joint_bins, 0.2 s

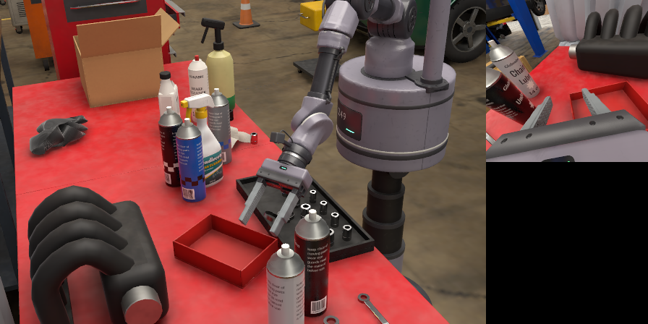R joints -38 63 85 16 -28 2, 621 442 129, 69 46 -56, 55 -83 0, 70. Torso joints 329. Camera 983 1404 828, -29 -83 -47, -94 34 -4

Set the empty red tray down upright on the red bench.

128 113 148 129 123 131 162 128
